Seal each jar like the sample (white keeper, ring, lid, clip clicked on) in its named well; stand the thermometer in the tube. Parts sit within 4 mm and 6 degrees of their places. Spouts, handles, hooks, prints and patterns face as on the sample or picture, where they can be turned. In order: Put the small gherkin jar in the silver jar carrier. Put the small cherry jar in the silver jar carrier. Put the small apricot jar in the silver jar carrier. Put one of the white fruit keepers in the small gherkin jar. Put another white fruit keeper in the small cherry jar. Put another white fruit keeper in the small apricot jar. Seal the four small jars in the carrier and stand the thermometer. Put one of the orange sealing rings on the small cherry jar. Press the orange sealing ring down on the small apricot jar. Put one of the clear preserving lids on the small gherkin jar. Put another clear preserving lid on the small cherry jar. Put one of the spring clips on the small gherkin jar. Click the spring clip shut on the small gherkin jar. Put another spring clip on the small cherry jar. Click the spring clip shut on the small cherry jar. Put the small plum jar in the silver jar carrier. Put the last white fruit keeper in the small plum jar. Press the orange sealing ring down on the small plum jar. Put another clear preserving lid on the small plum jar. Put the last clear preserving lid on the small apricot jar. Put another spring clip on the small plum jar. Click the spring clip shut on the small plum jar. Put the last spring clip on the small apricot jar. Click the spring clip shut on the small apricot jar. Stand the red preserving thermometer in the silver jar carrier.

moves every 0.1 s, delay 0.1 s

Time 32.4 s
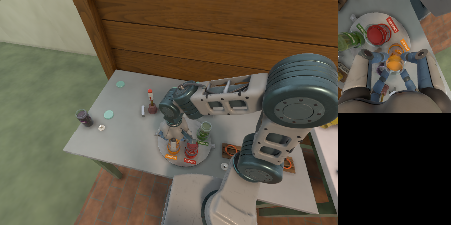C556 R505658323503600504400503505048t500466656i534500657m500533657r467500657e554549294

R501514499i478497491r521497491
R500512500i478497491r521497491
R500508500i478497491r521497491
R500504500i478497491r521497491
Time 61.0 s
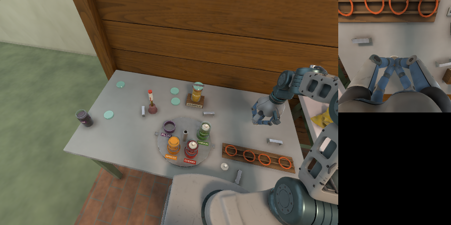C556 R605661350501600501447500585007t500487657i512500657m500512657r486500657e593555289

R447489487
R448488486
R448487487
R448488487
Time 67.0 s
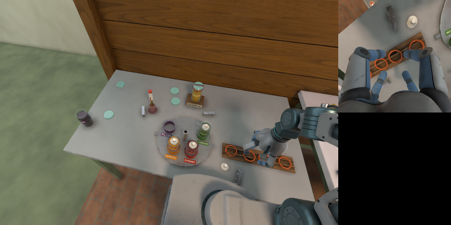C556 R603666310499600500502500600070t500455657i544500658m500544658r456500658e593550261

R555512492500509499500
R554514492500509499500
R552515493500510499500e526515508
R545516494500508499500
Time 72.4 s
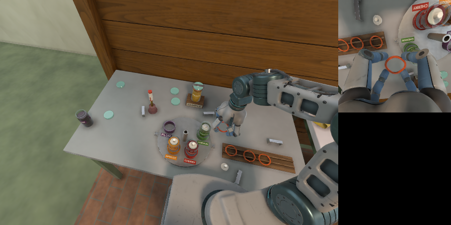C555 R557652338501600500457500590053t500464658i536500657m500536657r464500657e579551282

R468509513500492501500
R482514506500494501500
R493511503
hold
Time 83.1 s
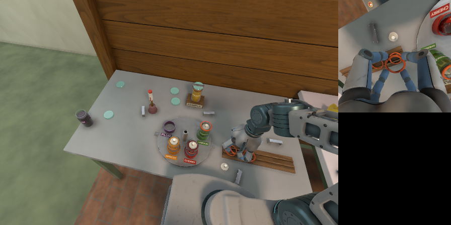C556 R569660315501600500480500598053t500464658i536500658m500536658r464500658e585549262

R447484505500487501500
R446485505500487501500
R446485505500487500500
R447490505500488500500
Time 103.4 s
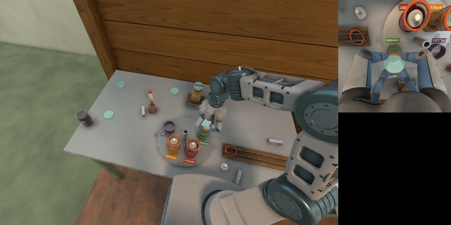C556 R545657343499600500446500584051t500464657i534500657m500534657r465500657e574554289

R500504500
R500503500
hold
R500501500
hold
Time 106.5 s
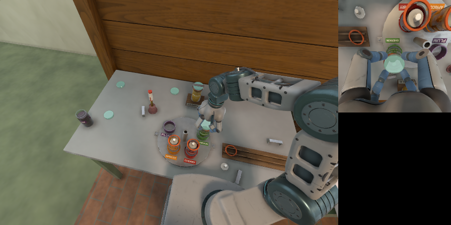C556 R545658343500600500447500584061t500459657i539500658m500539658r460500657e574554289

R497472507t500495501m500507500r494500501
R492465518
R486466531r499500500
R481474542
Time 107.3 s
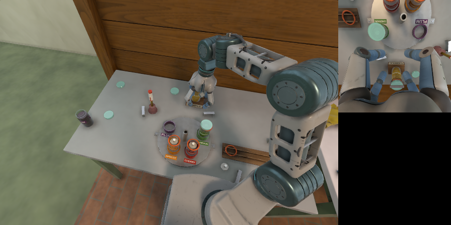C556 R532639371500600499447500585073t500454658i547500658m500546658r454500657e565559308

R476499552
R476499553
R477499552
R477499552
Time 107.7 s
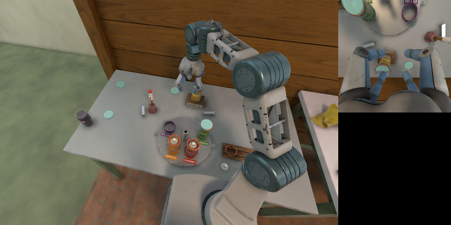C556 R522638393500600499446501584074t500453658i547500658m500546658r454500657e553569328

R477502551
R477507552e465540546
R479516548
R481529541
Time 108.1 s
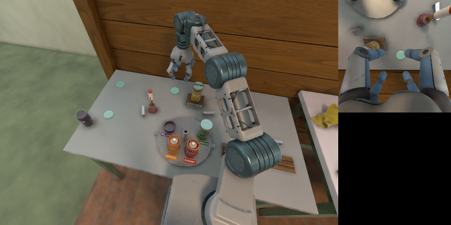C556 R514640412500600499446501584074t500453658i547500658m500546658r454500657e542579343

R485540531e470538524
R491549520e482526513
R497554511
R500555505
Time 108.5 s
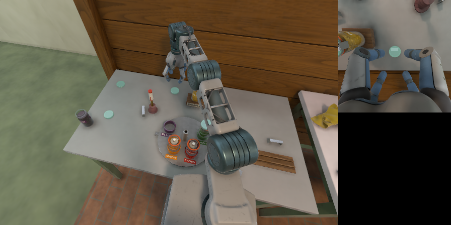C556 R509661423500600499446501584074t500453658i547500658m500546658r454500657e530596354

R500551501
R500540500
R501526500
R501512500
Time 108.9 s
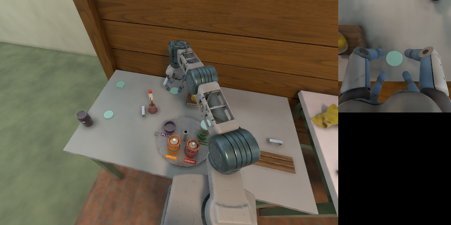C556 R509678423500600500447500584074t500453658i547500658m500546658r454500657e530601355

hold
hold
hold
hold
R499507501t500506500i495500500m500495500r505500500
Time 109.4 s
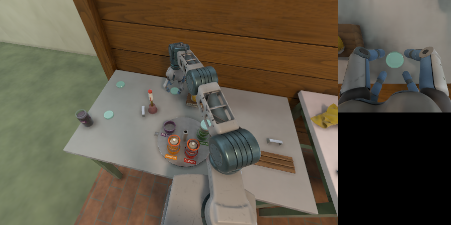C556 R509679423500600500447500585074t500453658i547500658m500546658r454500657e530601355

R499513501
R500516501t500506500i494500500m500495500r505500500
R501515500t500506500i495500500m500495500r505500500
R501509500t500506500i495500500m500495500r505500500
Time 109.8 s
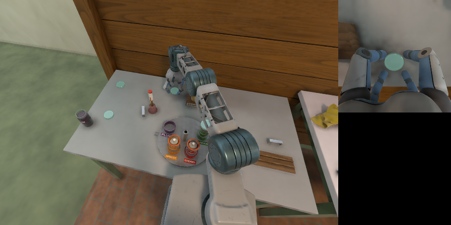C556 R508684423500600500447500584062t500460658i541500658m500541658r459500657e529605356

Rt500506500i495500500m500495500r505500500
Rt500506500i495500500m500495500r505500500
Rt500501500i495500500m500499500r505500500
Rt500502500i499500500m500498500r501500500
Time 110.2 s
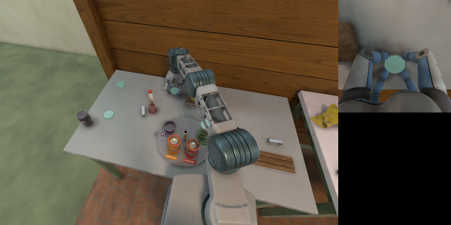C556 R508686424500600500447500584053t500465658i536500658m500538658r464500658e529605356

R500499500t500505498i495500498m500493498r505500498
R500490500t500509497i490500496m500488496r510500496
R500478500t500510496i487500495m500485495r513500495
R500464500
R500455498r512500496
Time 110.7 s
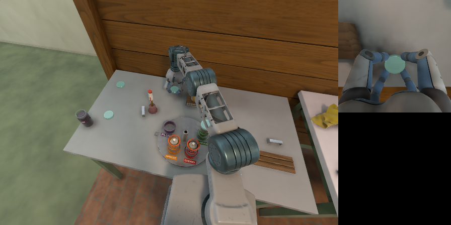C556 R508680423500600500447500584051t500467657i535500657m500536658r465500657e529601355

R501450493i488500496
R503450485
R505456474e516459479
R506465464
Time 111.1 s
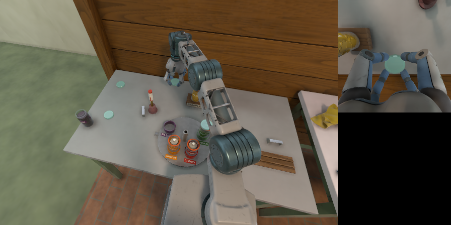C556 R509659419500600501447499585051t500467657i535500657m500536658r465500657e533585349

R508478455
R509488450
R509495447
R509498447
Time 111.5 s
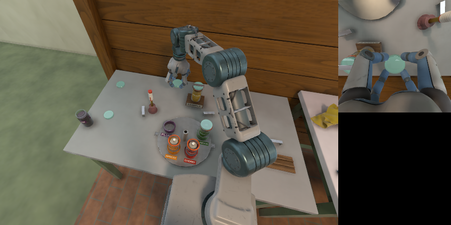C556 R512651400500600501447499585051t500467657i535500657m500536658r465500657e543568333

R509499447
R509499447
R509499447
R509500447
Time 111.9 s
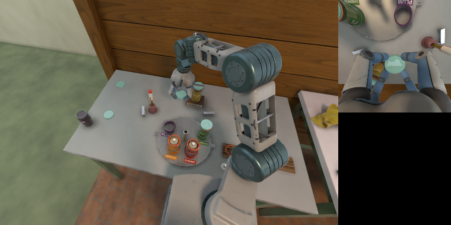C556 R516650378500600501447499585051t500467657i535500657m500536658r465500657e551557317

R509500447
R509499448
R509499448
R509500448
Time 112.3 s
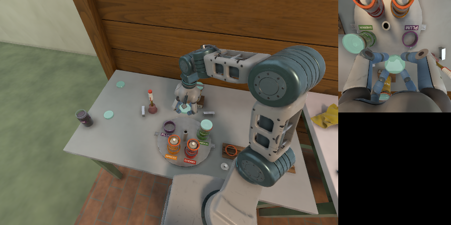C556 R520650355500600501447499584051t500467657i535500657m500536658r465500657e559551301

R509500448
R509500448
R508501449
R507504452
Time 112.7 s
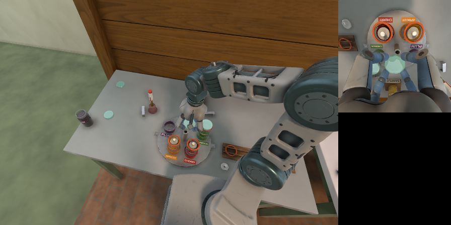C556 R524650333500600501447499585051t500467657i535500657m500536658r465500657e570548287

R506507463
R504509475
R502507487
hold
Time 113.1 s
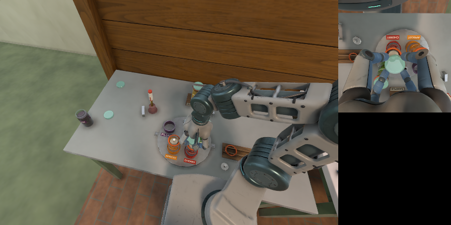C556 R527653319500600501447499585051t500467657i535500657m500536658r465500657e575548283

hold
hold
hold
R500502500
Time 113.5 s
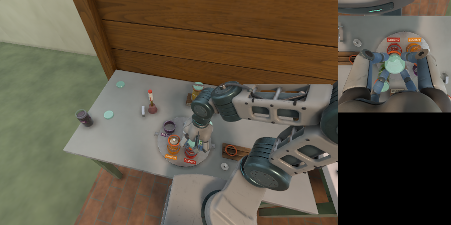C556 R527654319500600500447500585051t500467657i535500657m500536658r465500657e575548283

R500506499
R500508499
R500508500
R500507500
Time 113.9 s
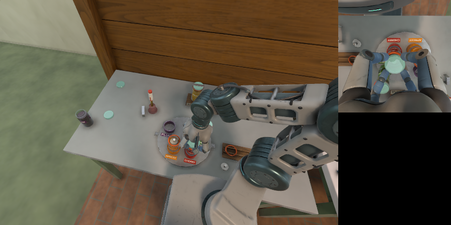C556 R527656318500600500446500584051t500467657i535500657m500536658r465500657e573548284

R500506500
R500505500
Rt500508498i488501496r512501496
Ri488501496r512501497
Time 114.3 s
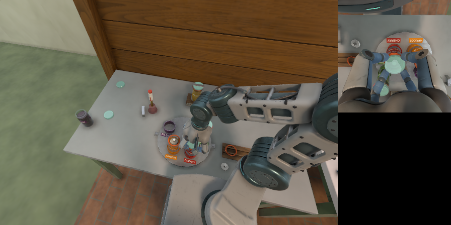C556 R527658319500600500447500584051t500467657i535500657m500537658r465500657e572548285

R501503500i488501496r512501497
Ri488501496r511501497
R501501500i488501496r512501497
R501499500i488502496r512502497
Ri488502496m499485495r512502497
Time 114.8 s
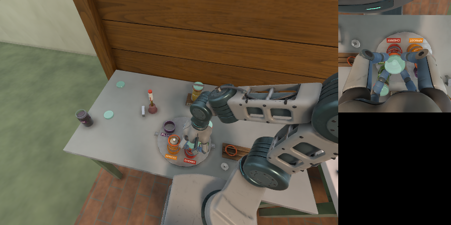C556 R527657319500600500446500584051t500467657i535500657m500536658r465500657e573548285

R501501500i488502496r512502496
R501502500i488502496r512502496
R501503500i488502496r512502496
R501503500i488502496m499485495r512502496
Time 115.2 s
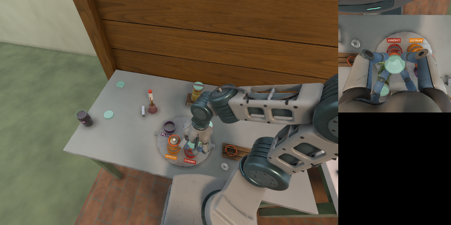C556 R527658319500600500447500585051t500467657i535500657m500536658r465500657e572548285

Ri488502496m499486495r512502496
R500501500i488502496m499486495r512502496
Ri488502496m499486495r512502496
Ri488502496m499486495r512502496
Rt500506498i491501497m499489496r509501497
Rt500502499i497500499m500496499r503500499
R500500500t500499500i501500500m500501500r499500500
Rt500497500i503500500m500503500r497500500
R500500500t500495500i505500500m500505500r495500500
Rt500490500i508500500m500508500r492500500
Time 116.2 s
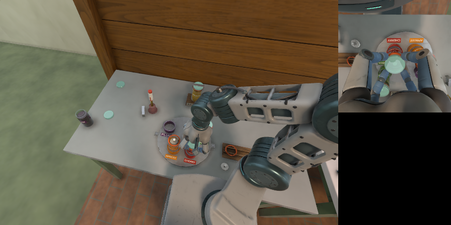C556 R527658319500600500447500585056t500464657i537500657m500539657r463500657e572548285

Rt500493500i506500500m500504500r495500500
Ri503500500
hold
R500498501t500506500i494500500m500494500r506500500
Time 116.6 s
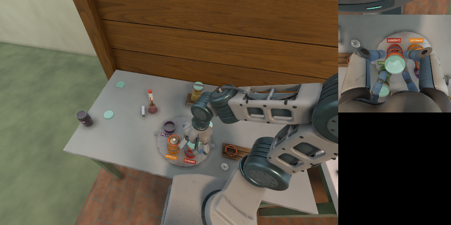C556 R527658319500600500447500585069t500456658i543500657m500544657r457500657e572548285

R498489502t500512500i488500500m500488500r512500500
R494479506t500512500i488500500m500488500r512500500
R483474516500498500500t500503499i496500499m500495499r505500499
R471474527500496499500t500511496i484500494m500483494r516500494
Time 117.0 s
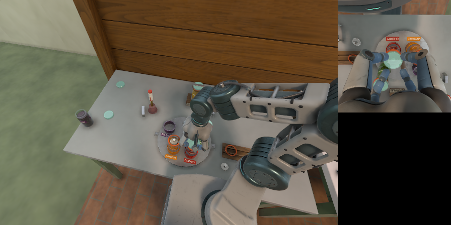C556 R524651322499600500446499584046t500468657i532500657m500533657r468500657e573548284

R463479534500496499500t500504499i495500499m500495499r505500499
R460485537500496500500t500512496i483500494m500484494r516500494
R460489538500496500500t500497502i505500503m500505503r495500503
R460490538500495500500t500503499i495500498m500494498r505500498
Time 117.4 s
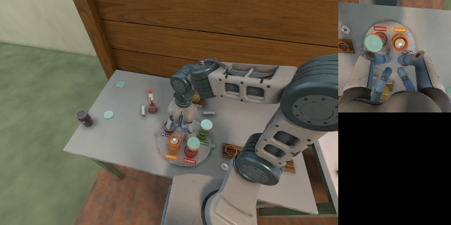C556 R508643337500600499441501580026t500476654i521500654m500521654r479500654e558549295

R459490538501495500500t500494503i509500504m500509504r491500504
R459490538501496500500
R460491538501496500500
R460491538501495501500m500503501
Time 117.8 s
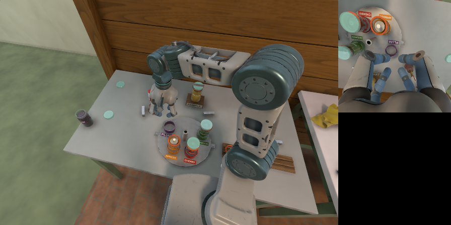C556 R491639353501600499435501576039t500471657i528500657m500528657r472500657e542553308

R460491538501495501500
R459492538501496500500
R459497538501496500500e460525530
R460506537501495501500
